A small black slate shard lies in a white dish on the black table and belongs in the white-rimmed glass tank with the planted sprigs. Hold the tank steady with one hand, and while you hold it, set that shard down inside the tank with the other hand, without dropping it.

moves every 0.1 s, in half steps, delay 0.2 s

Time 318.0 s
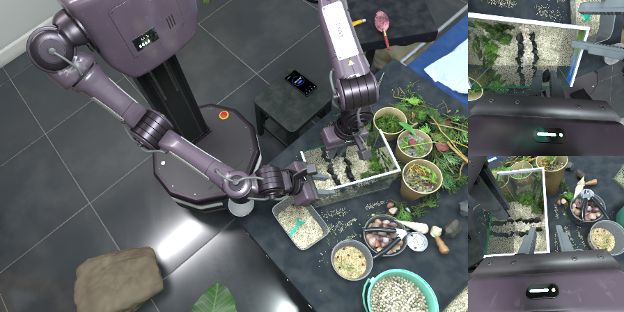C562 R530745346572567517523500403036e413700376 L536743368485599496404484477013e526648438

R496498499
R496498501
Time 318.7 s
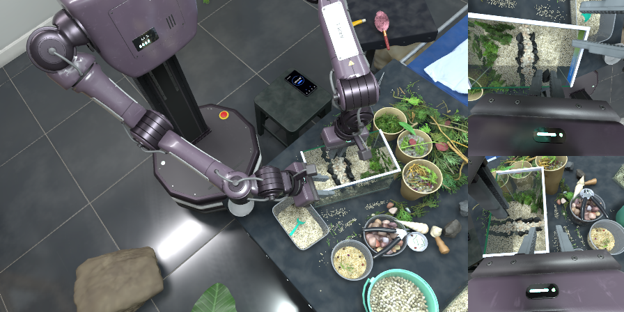C562 R530746345572567517523500403036e413700375 L536743368485599496404484477013e526648438

R513536503
R509530504
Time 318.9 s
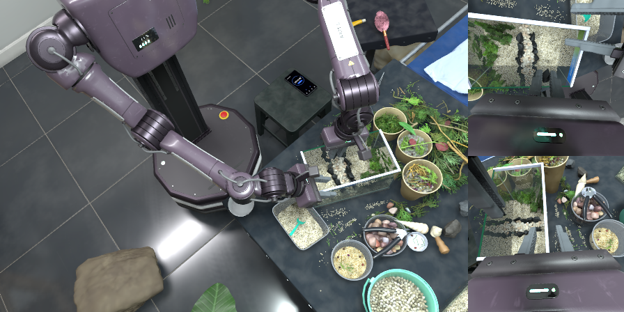C562 R532750346572567517523500403036e414699375 L536743368485599496404484477013e526648438

R507522504
R502510501
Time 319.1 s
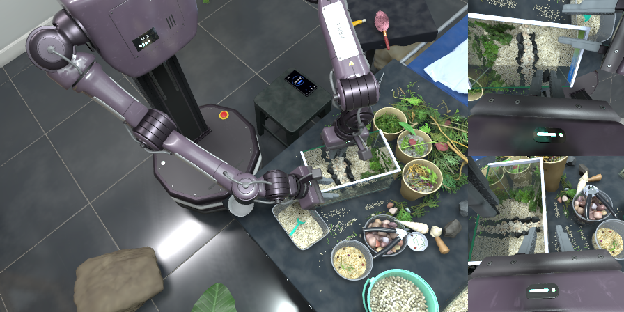C562 R534754346572567517523500403036e416697373 L536743368485599496404484477013e526648438

R496502501
hold
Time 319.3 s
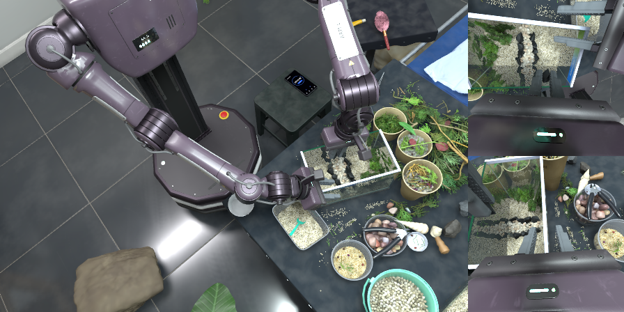C562 R535757347572567517523500403036e418695373 L536743368485599496404484477013e526648438

R496498501500500500464
hold
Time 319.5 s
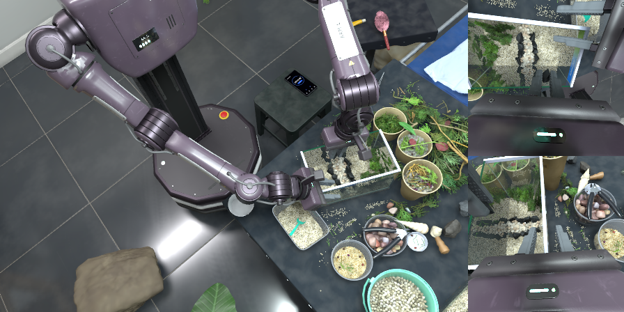C562 R535757346572567517523500403036e418695372 L536743368485599496404484477013e526648438

hold
hold
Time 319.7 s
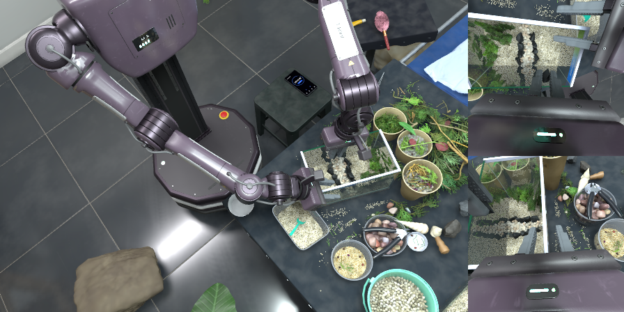C562 R535757346572567517523500403036e418695372 L536743368485599496404484477013e526648438

hold
hold
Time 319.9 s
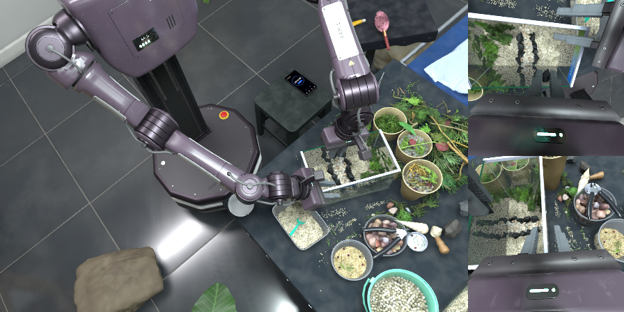C562 R535757346572567517523500403029e418694372 L536743368485599496404484477013e526648438

hold
hold
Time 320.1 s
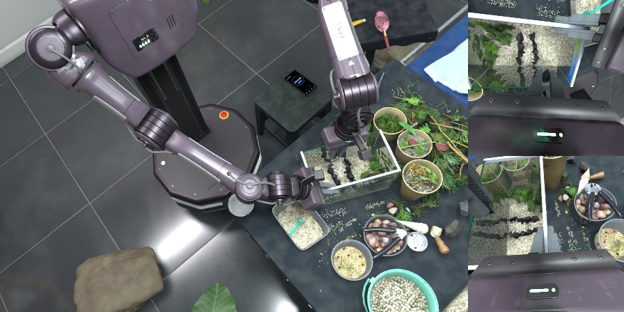C562 R535757347572567517523500403006e418694372 L536743368485599496404484477013e526648438

hold
hold
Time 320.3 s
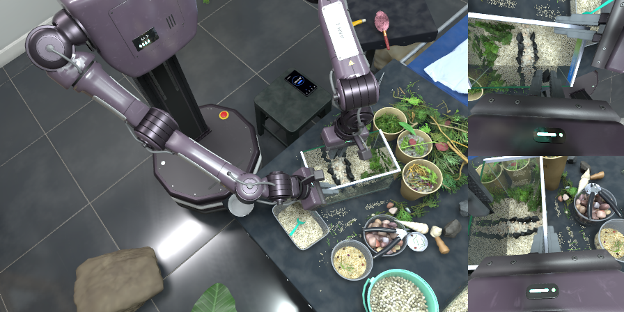C562 R535757347572567517523500403006e418694372 L536743368485599496404484477013e526648438

R496496501
hold
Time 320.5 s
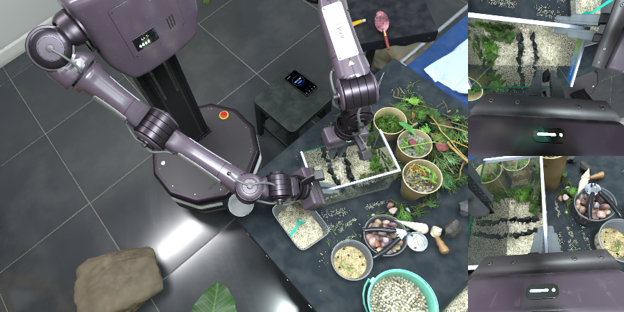C562 R535757347572567517523500403006e418694372 L536743368485599496404484477013e526648438

hold
hold
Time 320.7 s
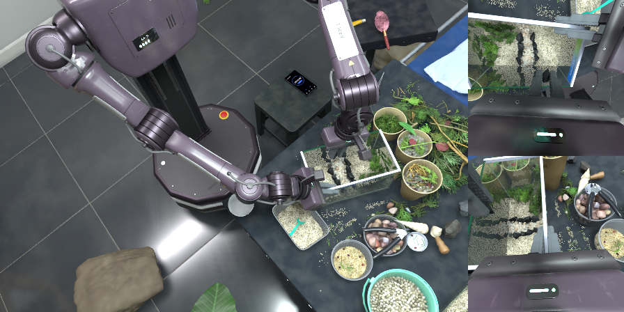C562 R535757347572567517523500403006e418694372 L536743368485599496404484477013e526648438

hold
hold
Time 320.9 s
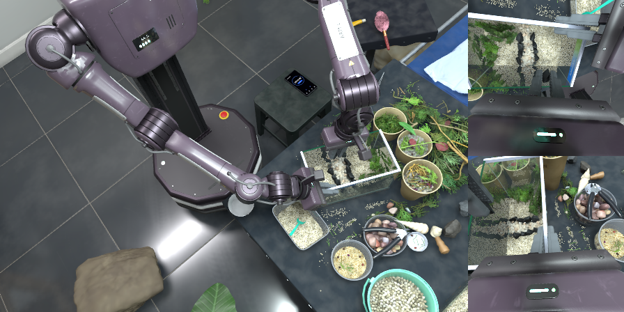C562 R535757347572567517523500403006e418695372 L536743368485599496404484477013e526648438

hold
L494516501
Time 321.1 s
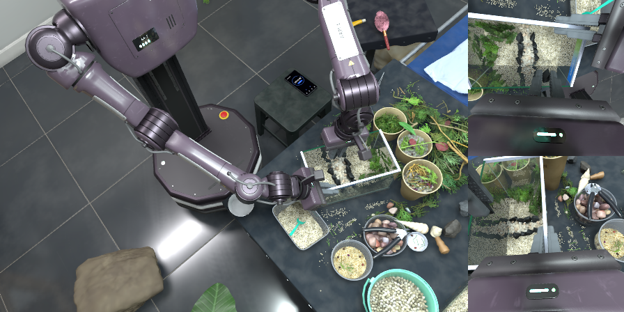C562 R535757347572567517523500403006e418695372 L536743368485599496404484477013e526648438

L490536500
L485554498
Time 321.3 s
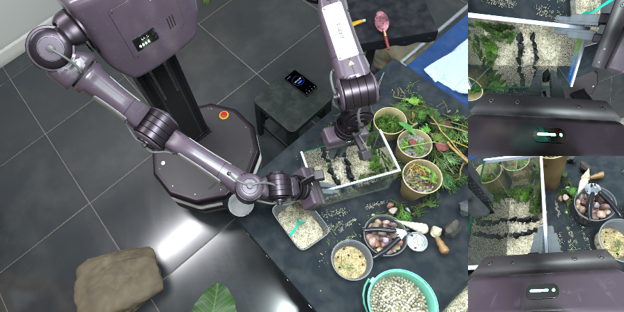C562 R535757347572567517523500403006e418695372 L536743368485599496404484477013e526648438

L485566498
L485574498
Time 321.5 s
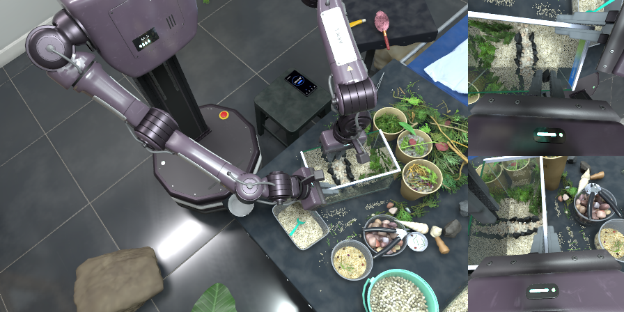C562 R535757347572567517523500403006e418695372 L535749368485599496404484477013e526650437

L483574498
L485568499
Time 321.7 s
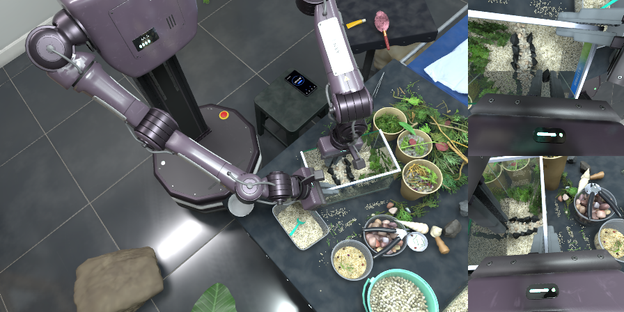C562 R535757347572567517523500403006e418695373 L533757368485599497404484477013e524654435

L487560499
L487552499
